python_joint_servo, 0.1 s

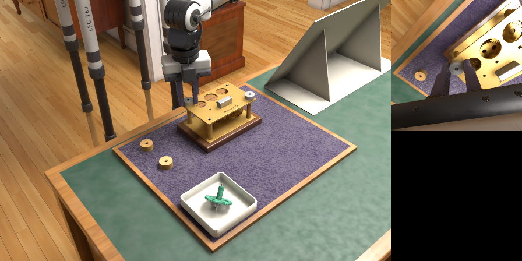R joints -40 93 88 111 86 91 132, 692 -119 110, 0 0 -100, 38 92 0, 25. Torso joints 601. Base. Camera 1427 -561 697, -66 41 -63, 56 83 -4
arm.servo_j([-0.707, 1.629, 1.529, 1.929, 1.505, 1.591, 2.307])
arm.gripper.move(0.025)
torso.move(0.601)
base.move(0.000, 0.000, 0.000)

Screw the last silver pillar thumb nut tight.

arm.servo_j([-0.705, 1.630, 1.528, 1.929, 1.503, 1.592, 2.305])
arm.gripper.move(0.050)
